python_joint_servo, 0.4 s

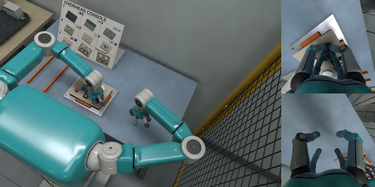R joints 69 77 -61 134 93 -88 -17, 333 -274 110, 1 0 -100, 1 100 0, 59, tips 0 -36 123, 37 0 123, 0 36 123, -36 0 123. L joints 91 23 -82 106 -92 81 -68, 334 -9 56, 0 0 -100, -98 -20 0, 9, tips 0 11 123, 11 0 123, 0 -11 123, -11 0 123. Torso joints 442. Base. Camera -126 -381 1166, 49 14 -86, 45 -88 12
right.servo_j([1.198, 1.344, -1.066, 2.340, 1.625, -1.533, -0.304])
right.gripper.move(0.059)
right.move_thumb(0.000, -0.036, 0.123)
right.move_index(0.037, 0.000, 0.123)
right.move_middle(0.000, 0.036, 0.123)
right.move_ring(-0.036, 0.000, 0.123)
left.servo_j([1.584, 0.393, -1.439, 1.846, -1.604, 1.409, -1.180])
left.gripper.move(0.009)
left.move_thumb(0.000, 0.011, 0.123)
left.move_index(0.011, 0.000, 0.123)
left.move_middle(0.000, -0.011, 0.123)
left.move_ring(-0.011, 0.000, 0.123)
torso.move(0.442)
base.move(0.000, 0.000, 0.000)

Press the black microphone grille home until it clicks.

right.servo_j([1.200, 1.344, -1.065, 2.342, 1.628, -1.534, -0.303])
right.gripper.move(0.060)
right.move_middle(0.000, 0.037, 0.123)
left.servo_j([1.596, 0.399, -1.428, 1.852, -1.586, 1.420, -1.179])
left.gripper.move(0.057)
left.move_thumb(0.000, 0.040, 0.122)
left.move_index(0.039, 0.000, 0.123)
left.move_middle(0.000, -0.039, 0.123)
left.move_ring(-0.039, 0.000, 0.123)
